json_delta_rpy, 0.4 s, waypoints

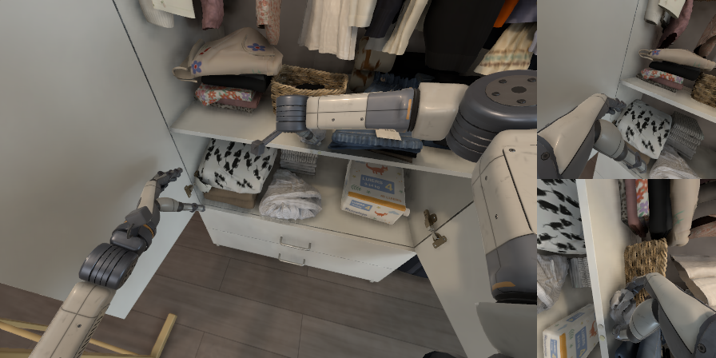R 580 -162 876, 20 -62 -76, 97 21 9, 59, tips 15 9 124, 24 83 125, 7 84 125, -10 41 66, -21 39 59. L 454 165 818, 58 -61 -53, -80 -53 -27, 96, tips 15 12 123, 21 -106 124, 4 -106 125, -13 -107 122, -28 -104 102. Camera 117 -6 1231, 65 -5 -76, -8 -100 0

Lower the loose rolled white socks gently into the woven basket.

{"right": {"position": {"x": -0.6, "y": 0.6, "z": 15.1}, "grip": 0.00, "thumb": {"thumb_x": 3.4, "thumb_y": 44.9, "thumb_z": -12.2}, "index": {"index_x": -1.3, "index_y": -24.3, "index_z": -4.2}, "middle": {"middle_x": -0.7, "middle_y": -23.4, "middle_z": -6.5}, "ring": {"ring_x": 0.0, "ring_y": 0.0, "ring_z": -4.3}, "little": {"little_x": 0.5, "little_y": 0.5, "little_z": -3.1}}}
